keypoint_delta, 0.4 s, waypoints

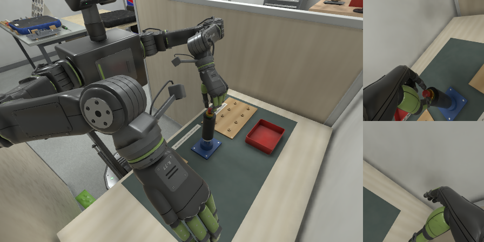R -1 335 131, 0 100 0, 77 0 -64, 96, tips 15 -12 123, 21 106 124, 4 106 125, -13 107 122, -28 104 102. L 93 416 517, 0 100 0, -51 0 86, 9, tips 15 -30 124, 16 -65 125, 6 -44 73, -10 -40 66, -22 -39 59. Base. Camera 645, -2 68 73, 100 3 0

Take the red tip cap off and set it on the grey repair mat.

R500500500500500500500500500 L500503500503500496499500503t501496501i500502500m500500502r500499501l501500501
